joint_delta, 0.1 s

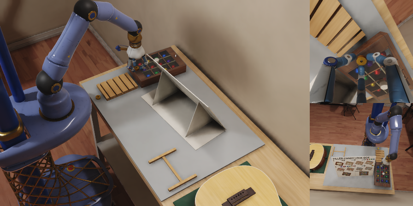R joints -9 36 1 101 -1 43 -7, 531 77 82, 1 0 -100, 96 29 1, 31, tips 0 -23 146, 20 11 146, -20 12 146. Torso joints 531. Base. Camera -215 -1237 1441, 37 57 -73, 84 -55 0

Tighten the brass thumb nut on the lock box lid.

R546504562497443506291501t500501500i500500500m501501500 B500500500
